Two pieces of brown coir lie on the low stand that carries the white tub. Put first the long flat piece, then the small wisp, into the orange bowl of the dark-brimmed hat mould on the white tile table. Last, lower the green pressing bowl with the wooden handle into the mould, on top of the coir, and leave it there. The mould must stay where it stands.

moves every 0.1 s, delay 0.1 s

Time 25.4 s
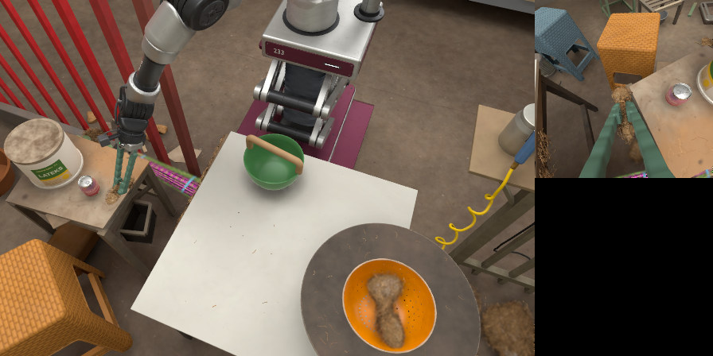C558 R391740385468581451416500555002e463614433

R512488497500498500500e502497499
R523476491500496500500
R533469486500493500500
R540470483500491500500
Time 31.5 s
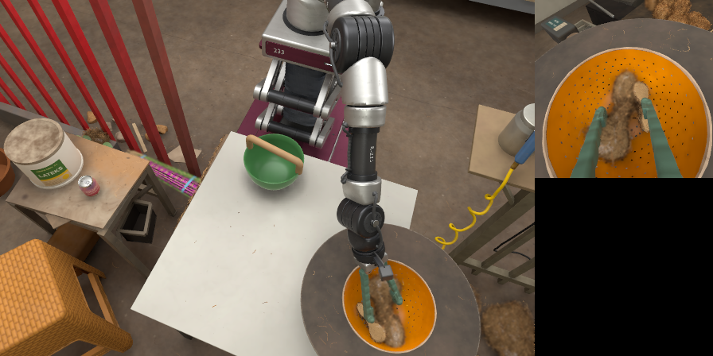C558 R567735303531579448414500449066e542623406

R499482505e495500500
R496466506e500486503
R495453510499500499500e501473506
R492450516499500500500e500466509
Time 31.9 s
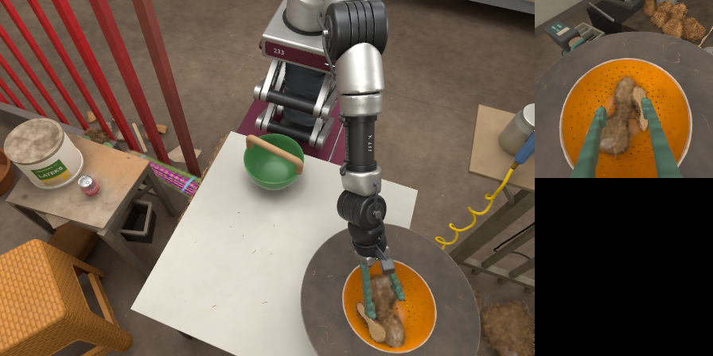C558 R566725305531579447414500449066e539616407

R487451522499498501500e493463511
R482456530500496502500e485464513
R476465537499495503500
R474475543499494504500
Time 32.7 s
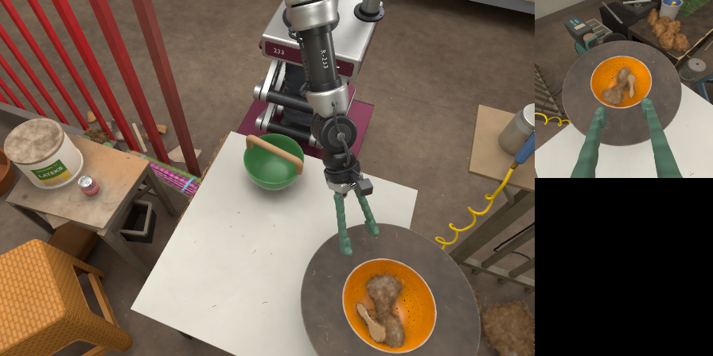C558 R546698336530581449423489438066e505578427

R471502552499493504500
R472501552499493503500
R473500551499493503500
R473499552499493504500
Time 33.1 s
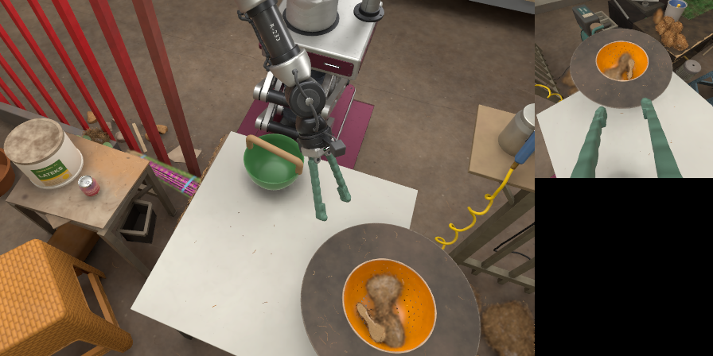C558 R535696353530581449429483432066e482579437

R472499551500494504500
R471499550500494504500
R471498550499493504500
R470498551499493504500
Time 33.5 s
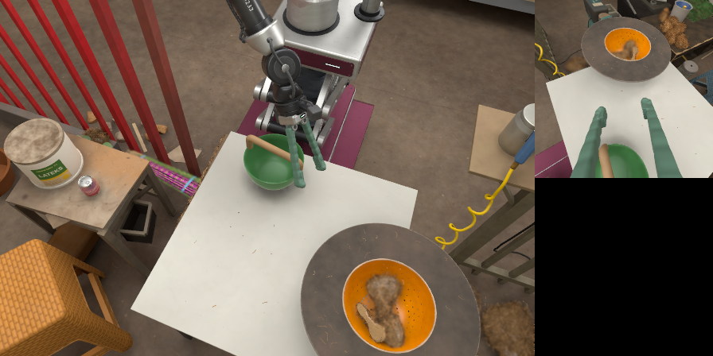C558 R520695376529581450438476425066e464576459

R472498549500493504500
R473497548500494504500
R473496547499495504500
R474497544499495504500
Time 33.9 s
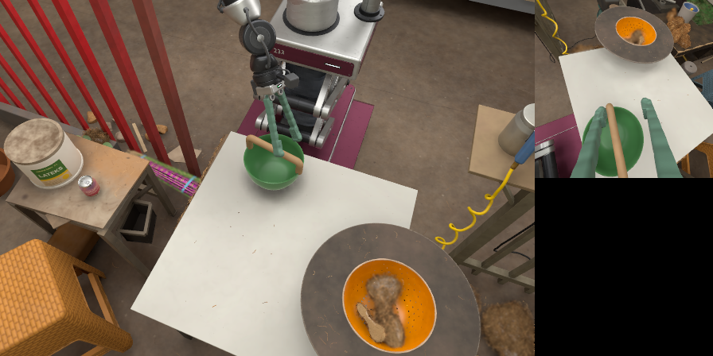C558 R507693396528582451446471421066e458571478

R478498538
R485498528501498501500
R492499515
hold
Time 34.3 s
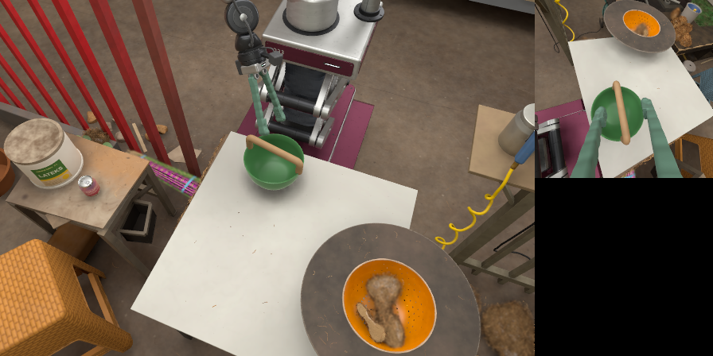C558 R500693408528583451450469419066e457568491

hold
hold
hold
hold
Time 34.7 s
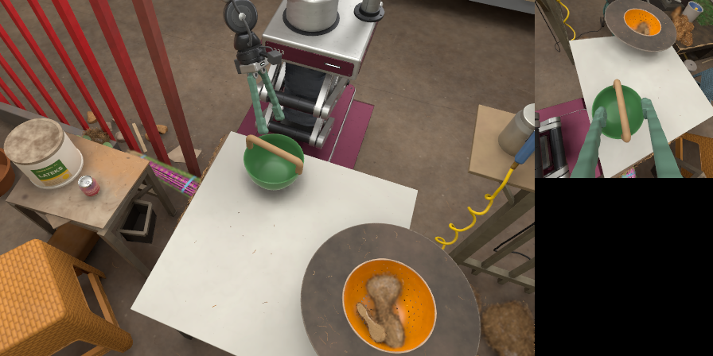C558 R500693408528583452450470419066e457568490

hold
R501500502
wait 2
R502511498500500501500
R503523495500501502500
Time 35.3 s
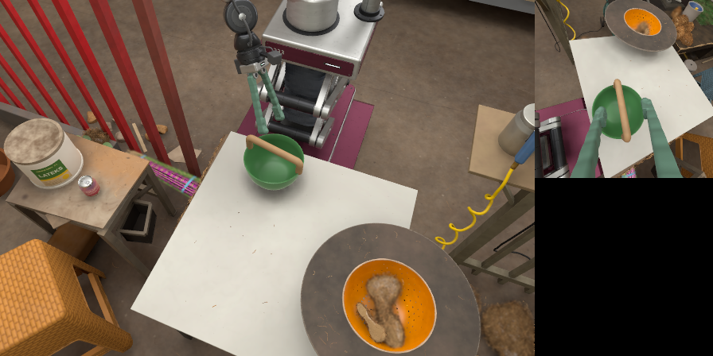C558 R500695407527583452450469419066e456570489

R504532492500501503500
R504534491500500505500
R504532492e485539464
R503526494e489534472
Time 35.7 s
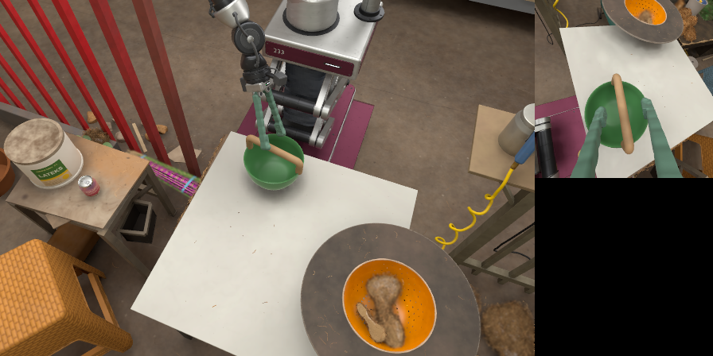C558 R502707404523584452451467419066e448582480

R503519496e493527477
R503514497e496520480
R501508498e500512484
Re503504488
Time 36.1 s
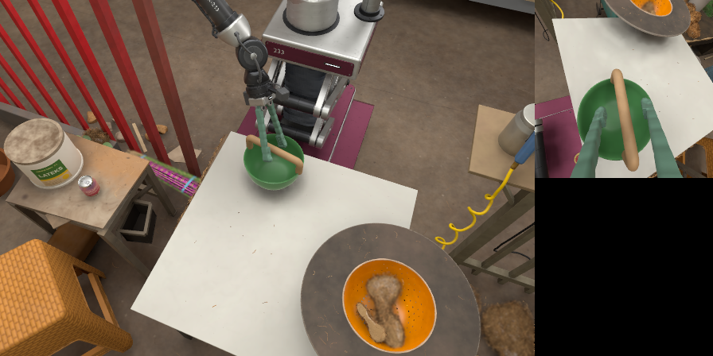C558 R502716401523585452451467419066e443594474

hold
R501499502
R501500502500500500460
R501499501500500500460
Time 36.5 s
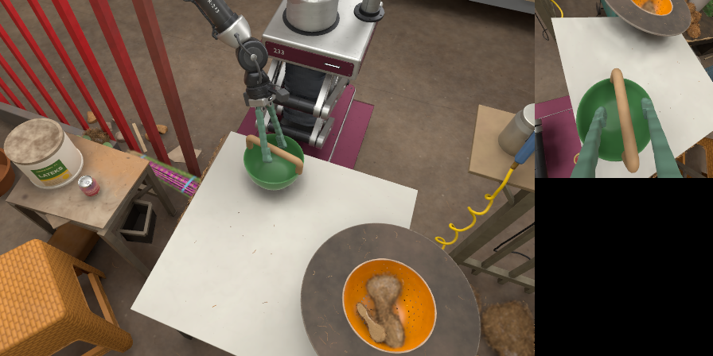C558 R502716401523585452451467419066e443594474

R500499501500500500460
R500500501500500500463
hold
hold
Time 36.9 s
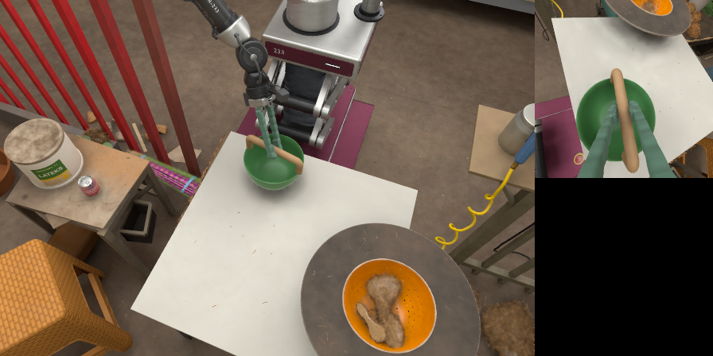C558 R502716401523585452451467419016e443594474

R501498501
R503492498
R505483495
R508473491
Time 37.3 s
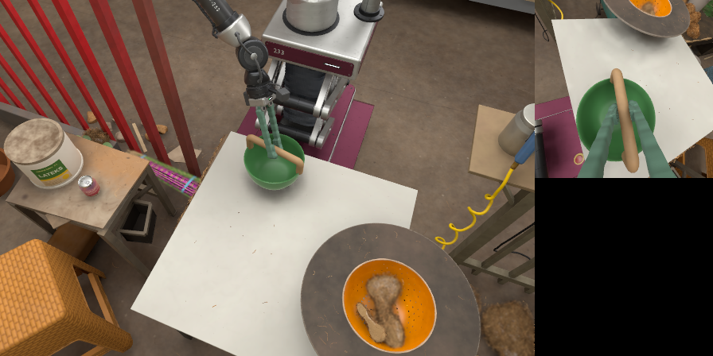C558 R503712400523585452451467419016e446590473

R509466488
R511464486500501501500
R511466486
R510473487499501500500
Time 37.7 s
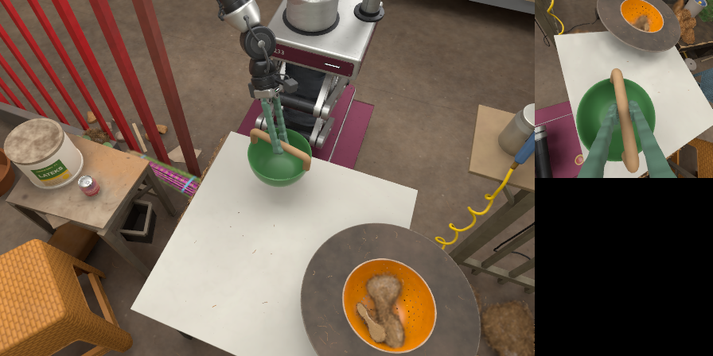C558 R507700395522585452451467419016e456577471

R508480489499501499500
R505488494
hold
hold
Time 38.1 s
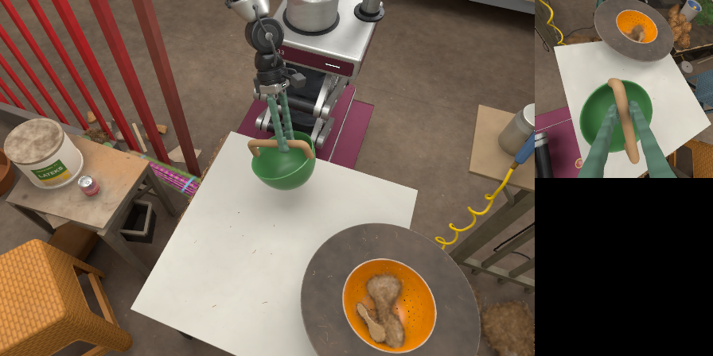C558 R510693390522585452450467420016e466567470

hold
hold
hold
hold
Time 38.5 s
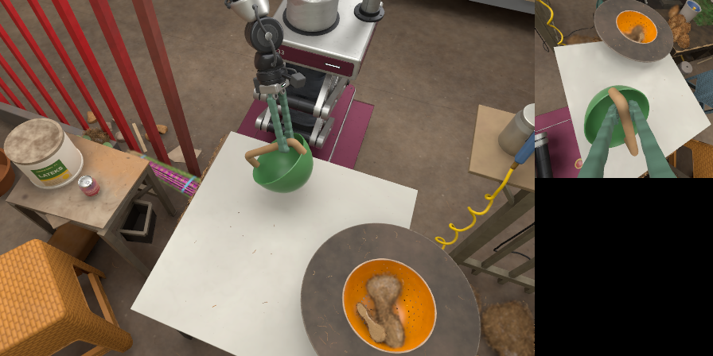C558 R510693390522585451450467420016e465567471

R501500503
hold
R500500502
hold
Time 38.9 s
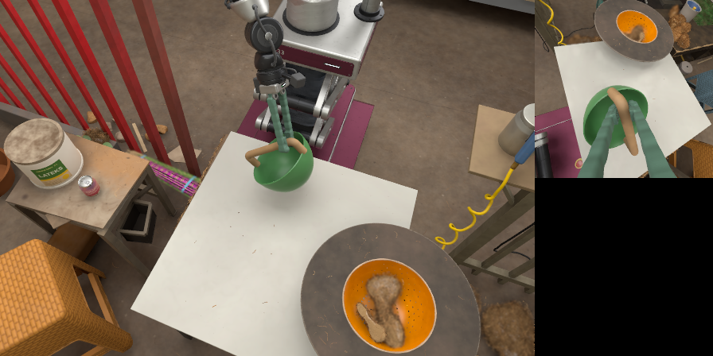C558 R510693391522585451450467420016e465568471

hold
R501511502
R501522502
R501526502
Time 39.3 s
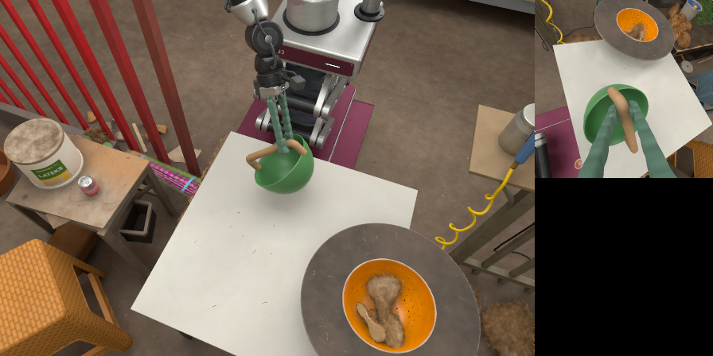C558 R509698390522585451450467420016e460574468

R503523502
R508517501e491527478
R512512498e498521477
R517506497e504515476
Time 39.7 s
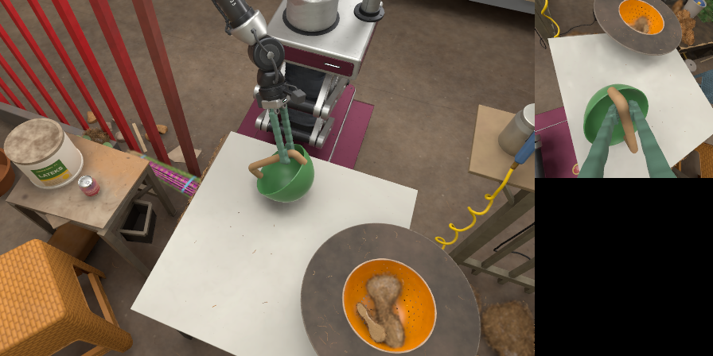C558 R511706390522585451450467420016e455583464

R520502496
R522503496
R522504496
R522505497
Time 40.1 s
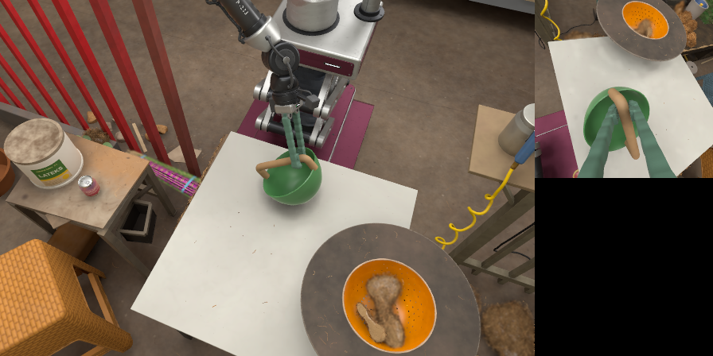C558 R520707387521585451451466420016e457587455

R521506497
R521507497
R521508496501501499500
R521509496
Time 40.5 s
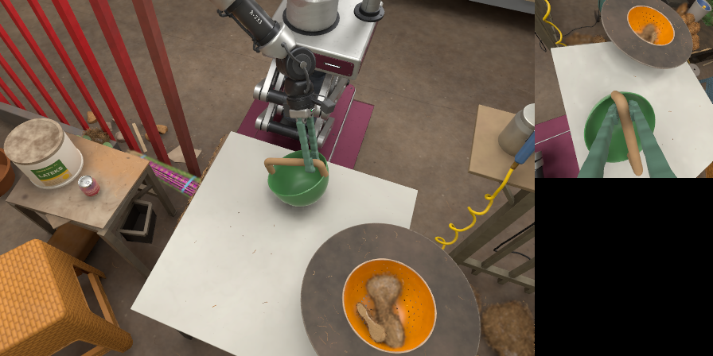C558 R529709385521585451451466420016e461590447

R519510496
R518511497e504524480
R518511497
R511508499
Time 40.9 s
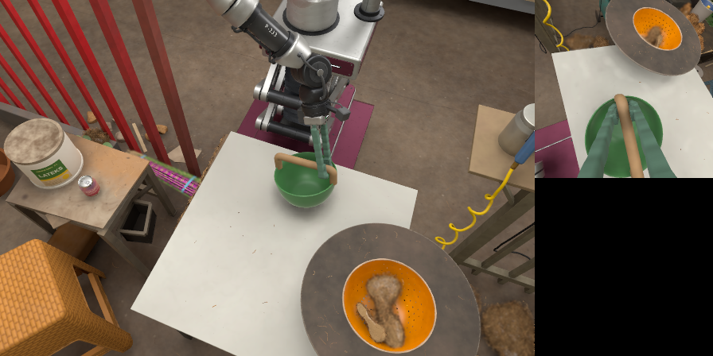C558 R536712383520585451451466420016e464594441

hold
hold
hold
R500503502500501499540
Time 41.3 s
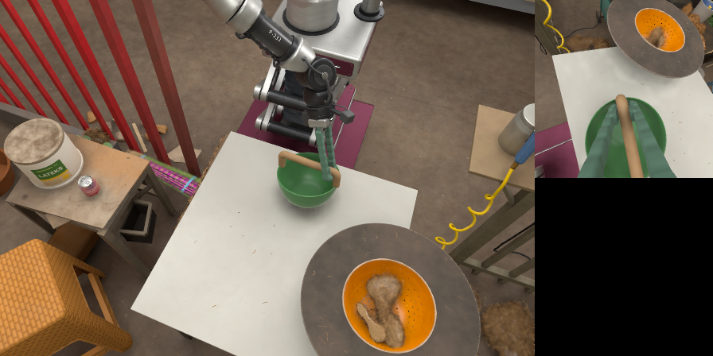C558 R538713382521585451451466420015e465597439

R500503502500501499540
R500501501500500499538
hold
hold
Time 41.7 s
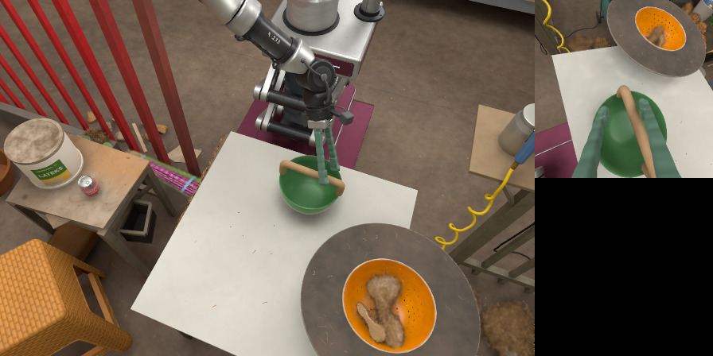C558 R538714383521585451450467420060e464598439

hold
hold
hold
hold
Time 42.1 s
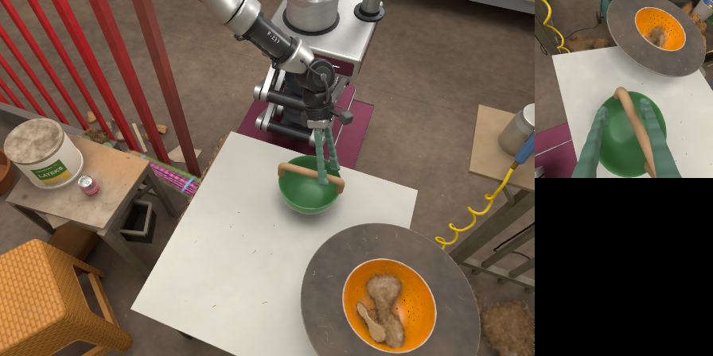C558 R538714383521585451450467420060e464598439

hold
R500499501
hold
R501499501
hold
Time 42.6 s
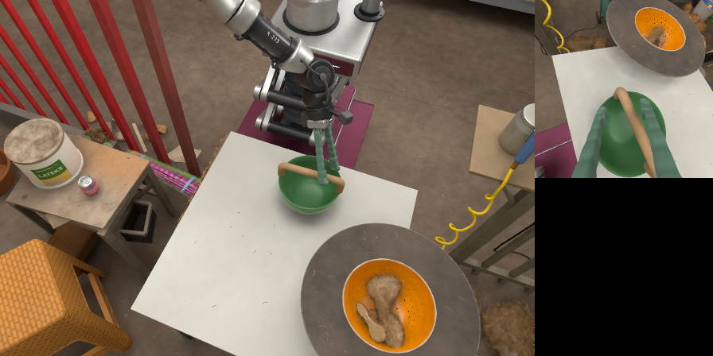C558 R538713383521585451450467420060e464598439

hold
R490502501499494503500
R480504501497488507500
R476504501496485508500
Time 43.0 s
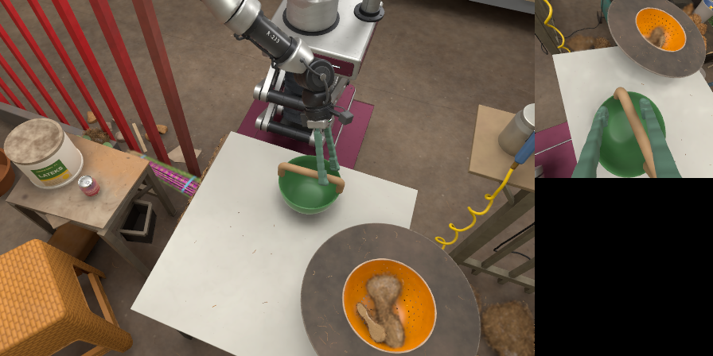C558 R535714382522585452456464418060e463596441

R479503501497486508500
R487502502498492505500
hold
hold
